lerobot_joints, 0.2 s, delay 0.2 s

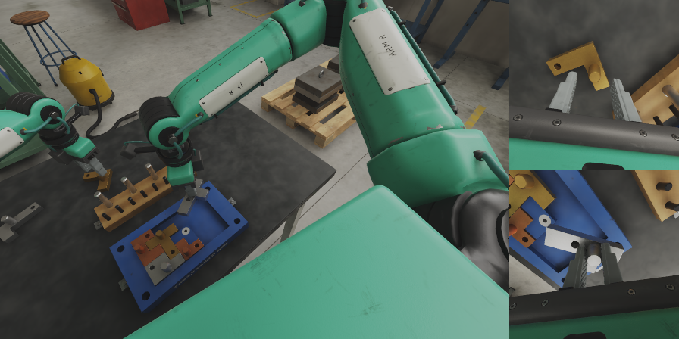R joints 107 24 -113 118 -84 69 16, 456 -49 111, 0 1 -100, 96 -28 0, 19. L joints 82 30 -88 78 -96 86 -1, 692 174 67, 0 0 -100, -76 -65 0, 45. Torso joints 649. Base. Camera 121 -37 572, 52 -31 -79, -50 -86 0
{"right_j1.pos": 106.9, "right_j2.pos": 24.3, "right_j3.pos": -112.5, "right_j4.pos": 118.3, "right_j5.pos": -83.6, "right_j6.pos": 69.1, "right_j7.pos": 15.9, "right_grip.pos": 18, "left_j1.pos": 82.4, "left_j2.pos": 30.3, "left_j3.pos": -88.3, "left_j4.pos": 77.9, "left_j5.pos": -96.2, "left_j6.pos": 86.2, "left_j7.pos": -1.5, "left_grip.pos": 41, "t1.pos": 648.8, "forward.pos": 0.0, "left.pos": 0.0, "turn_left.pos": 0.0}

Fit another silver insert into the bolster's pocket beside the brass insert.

{"right_j1.pos": 106.9, "right_j2.pos": 15.3, "right_j3.pos": -112.1, "right_j4.pos": 114.2, "right_j5.pos": -81.8, "right_j6.pos": 67.5, "right_j7.pos": 48.7, "right_grip.pos": 0, "left_j1.pos": 82.4, "left_j2.pos": 30.2, "left_j3.pos": -88.3, "left_j4.pos": 77.9, "left_j5.pos": -96.3, "left_j6.pos": 86.1, "left_j7.pos": -1.4, "left_grip.pos": 41, "t1.pos": 648.9, "forward.pos": 0.0, "left.pos": 0.0, "turn_left.pos": 0.0}
